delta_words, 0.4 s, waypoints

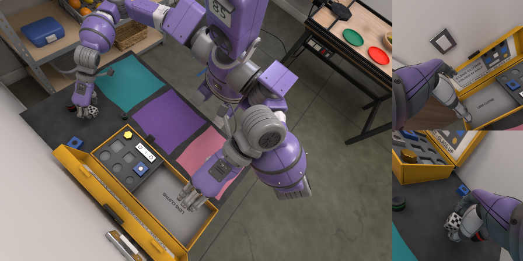R -275 825 439, 0 100 0, -27 1 -96, 52, tips 15 13 124, 24 80 125, 6 81 125, -10 41 66. L 116 511 96, 0 100 0, 66 0 75, 96, tips 15 12 123, 21 -106 124, 4 -106 125, -13 -107 122. Base. Camera 1663, 19 89 41, 98 -21 0

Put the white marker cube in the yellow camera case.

R down 6 close 1t500500500i500500500m500500500r500500499
